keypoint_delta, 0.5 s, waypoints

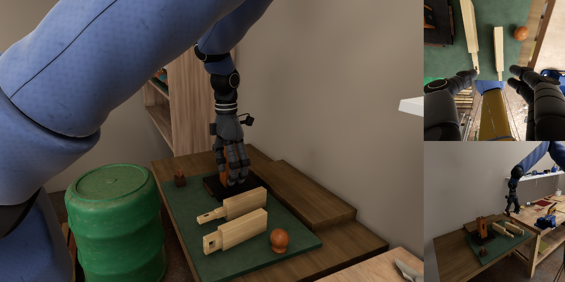R 41 377 689, 4 100 -5, 40 -6 -92, 65, tips 0 -47 177, 15 40 178, -15 40 178. Base. Camera 606, -1 38 93, 100 2 0

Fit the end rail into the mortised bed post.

R551601491439489464446497494t500506500i500500500m500500500 B500500500
